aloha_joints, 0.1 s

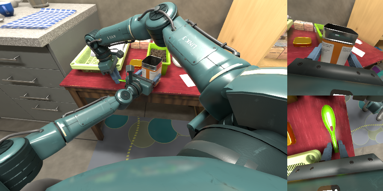R joints 100 21 -127 54 -67 87 162, 564 -265 14, -22 -21 -95, -70 72 0, 22. L joints 66 -19 -97 60 133 13 118, 439 -375 72, 33 -94 -7, -94 -33 0, 74. Torso joints 190. Camera 92 -51 418, 54 -44 -72, -63 -78 0
[1.157, -0.333, -1.695, 1.042, 2.318, 0.220, 2.066, 0.67, 1.748, 0.368, -2.209, 0.945, -1.175, 1.519, 2.822, 0.20, 0.190]

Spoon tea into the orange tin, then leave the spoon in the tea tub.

[1.156, -0.332, -1.694, 1.043, 2.317, 0.220, 2.066, 0.61, 1.748, 0.368, -2.209, 0.945, -1.175, 1.518, 2.822, 0.09, 0.190]
